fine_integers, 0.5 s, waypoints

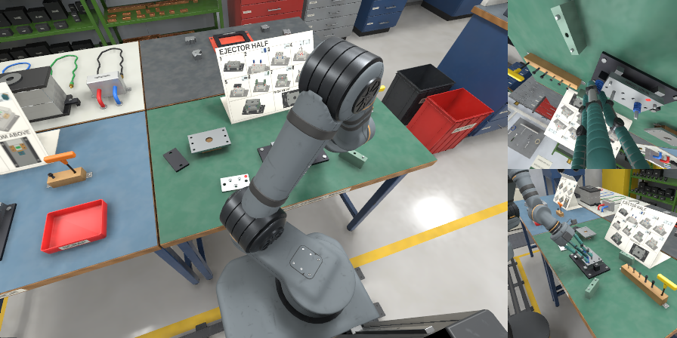R 464 -278 125, 55 -31 -77, -68 36 -63, 23. Base. Camera 9 146 748, 54 -18 -82, -31 -95 0
46419,-27795,12510,-13738,23007,-8282,2307,0,0,0

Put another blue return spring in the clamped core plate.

52175,-22851,14612,-14109,22614,-8137,1438,1,0,0
